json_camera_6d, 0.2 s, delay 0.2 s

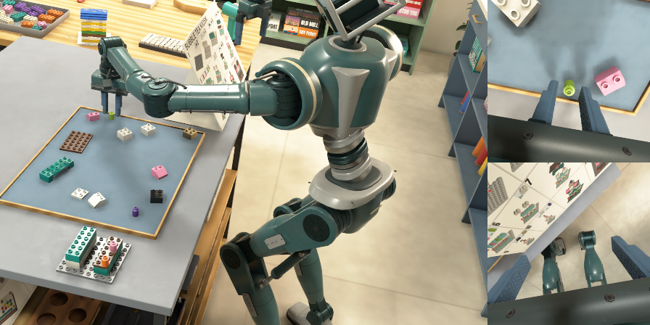R 22 -403 1877, -13 81 57, 66 -35 66, 110. L -405 -159 1801, -13 82 56, -97 -21 9, 29. Base. Camera 979, 13 -81 -57
{"right": {"position": [0.022, -0.403, 1.877], "rotation": [-0.737, -0.461, 0.495, 0.664, -0.352, 0.660], "gripper": 0.110}, "left": {"position": [-0.405, -0.159, 1.801], "rotation": [-0.187, 0.537, -0.823, -0.974, -0.208, 0.086], "gripper": 0.029}, "base": [0.000, 0.000, 0.000]}

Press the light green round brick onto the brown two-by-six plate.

{"right": {"position": [0.022, -0.403, 1.877], "rotation": [-0.736, -0.461, 0.495, 0.664, -0.352, 0.660], "gripper": 0.110}, "left": {"position": [-0.406, -0.151, 1.806], "rotation": [-0.188, 0.537, -0.822, -0.974, -0.209, 0.086], "gripper": 0.029}, "base": [0.000, 0.000, 0.000]}
